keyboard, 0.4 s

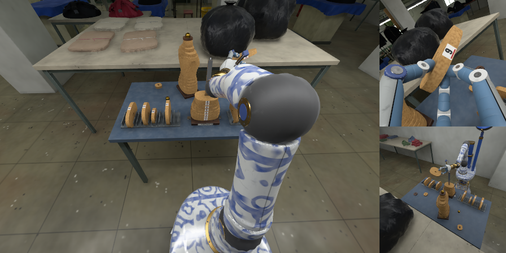R 222 294 653, 52 2 85, 44 85 -29, 10, tips 0 -21 146, 5 7 143, -6 7 143. Base. Head -7 49. Camera 644, 0 75 66, 100 0 0

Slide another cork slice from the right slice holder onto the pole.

> a93 r48 s42 i14 e3 j14 x10
